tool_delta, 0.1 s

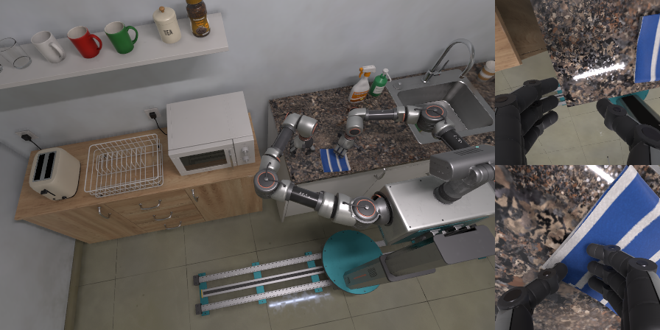R 470 1335 790, -2 100 -2, -69 -3 -72, 23, tips 0 -21 145, 23 20 146, 0 20 147, -23 20 147. L 214 1204 711, 0 100 1, 99 0 -15, 45, tips 0 32 145, 23 -31 146, 0 -31 146, -23 -31 146. Base. Camera 2270, -5 88 47, 100 5 0

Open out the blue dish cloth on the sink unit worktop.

R500500498500500500511t500493500i500507500m500507500r500507500 L500500500500500500501t500500500i500500500m500500500r500500500 B500500500
